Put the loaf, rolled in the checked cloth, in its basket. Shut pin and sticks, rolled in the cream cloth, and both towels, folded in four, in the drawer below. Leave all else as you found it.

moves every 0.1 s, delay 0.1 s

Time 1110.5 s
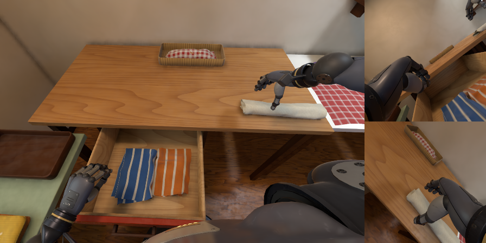C555 R581608351500600501474499597085t515497624i521597625m504597625r488598621l473598606e632539264 L437634285526565572477576439000t515459623i521445625m504445625r488444621l473441609e365572207 E482554

R540502513499510500500t500498500i500502500m500502500r500502500l500502499 L501504460506506497500t500498501m500504501
R536503511499510500500 L501504459505505498500t500497499i500502499m500501500r500504500e500495490
R532503509500509499500t500499500 L502504458504504498500t501487495i499507497m500503498
R528504507500507499500 L501506457503503499500t502485494i499509497m500504498
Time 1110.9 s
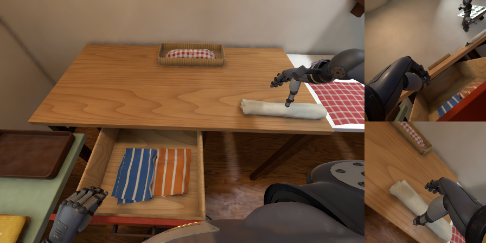C555 R597609356500600500488500599089t515495624i521600625m504599625r488599621l472600605e632537263 L438635268533558575476582448000t515458624i521447625m504448625r488448621l473447609e365569201 E482554

R524505506500506500500 L501509456501502500500t501495499i500504499m500501500
R521507505500505500500 L501511459500502500500t501498499i500503499
R517508505500505500500 L501514464500502500500e503507494
R513508504500505500500 L502519474499502501500e504512496
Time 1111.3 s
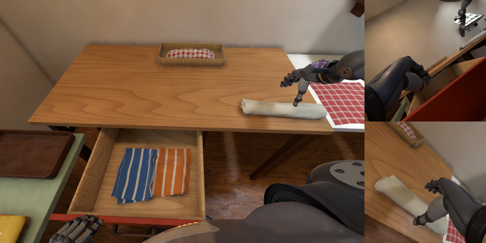C555 R607611359500600499497501600090t515494624i521600625m504599625r488600621l472600605e632537263 L439638250536556574475583450000t515457624i521447625m504449625r488449621l473447609e366569197 E482554

R509508503500504499500 L503524483497501501500
R506508502501503499500 L503530490496500501500
R503508501 L503534493496500502500
R502506501500501500500 L502530496497500502500
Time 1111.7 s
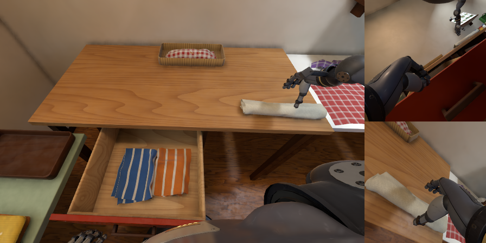C555 R610615360500600500502500600090t515494624i521600625m504599625r488600621l472600605e632538264 L440650243536559572473580447000t515457624i521447625m504449625r488449621l473447609e368576198 E482554

R501504501500501500500 L501523498
L501513499
hold
hold
